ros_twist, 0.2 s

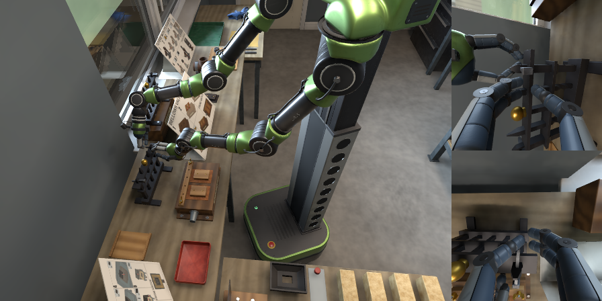R 698 -260 182, 13 -6 -99, -31 -95 2, 4, tips 0 -11 145, 12 10 147, -12 10 147. L 641 -183 186, 77 -53 -36, -29 20 -93, 12, tips 0 15 146, 12 -14 147, -12 -14 147. Base. Camera 514 754 1214, -14 -63 -77, -96 28 -6

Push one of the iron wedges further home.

right_twist: {linear: {x: -0.014, y: 0.003, z: 0.001}, angular: {x: 0.00, y: 0.00, z: 0.00}}
right_gripper: {position: 0.005}
right_thumb: {thumb_x: 0.000, thumb_y: 0.000, thumb_z: 0.000}
right_index: {index_x: 0.000, index_y: 0.000, index_z: 0.000}
right_middle: {middle_x: 0.000, middle_y: 0.000, middle_z: 0.000}
left_twist: {linear: {x: 0.022, y: -0.012, z: 0.008}, angular: {x: -0.02, y: -0.08, z: 0.00}}
left_gripper: {position: 0.013}
left_thumb: {thumb_x: 0.000, thumb_y: 0.000, thumb_z: 0.000}
left_index: {index_x: 0.000, index_y: 0.000, index_z: 0.000}
left_middle: {middle_x: 0.000, middle_y: 0.000, middle_z: 0.000}
cmd_vel: {linear: {x: 0.000, y: 0.000}, angular: {z: 0.00}}
